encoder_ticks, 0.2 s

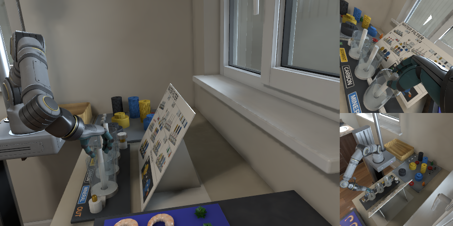R joints 54 48 -16 75 56 87 -112, 362 -330 144, 3 29 -96, 85 50 18, 24, tips 13 22 104, 17 59 106, 3 58 105. Torso joints 562. Base. Camera 484 -1009 449, 12 95 -29, 99 -14 -5
2658,2592,1860,2903,2688,3042,768,24,13,22,104,17,59,106,3,58,105,562,0,0,2048

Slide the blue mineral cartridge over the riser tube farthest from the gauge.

2658,2592,1860,2902,2688,3042,769,56,12,3,104,17,75,106,3,75,105,562,0,0,2048
